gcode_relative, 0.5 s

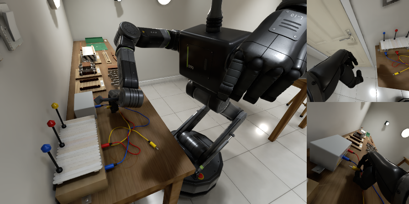R 518 -113 25, 16 -37 -92, -19 -92 34, 1, tips 18 35 106, 19 57 108, 7 44 64, -10 43 57, -21 41 52. L 441 344 313, 6 -22 -97, -96 -27 0, 8, tips 17 -30 107, 18 -63 108, 6 -43 74, -10 -40 66, -21 -39 60. Base. Camera 672 456 450, -47 -68 -57, -83 55 2

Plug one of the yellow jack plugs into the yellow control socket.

T1 G91 G1 X23.3 Y-4.3 Z-3.6 A-0.1 B0.0 C2.9 S0.6
T1 M100 (middle) 0.0 0.0 0.9
T1 M100 (little) -0.4 -0.4 1.0
T2 G91 G1 X0.0 Y0.0 Z0.0 A0.0 B0.0 C0.0 S8.6
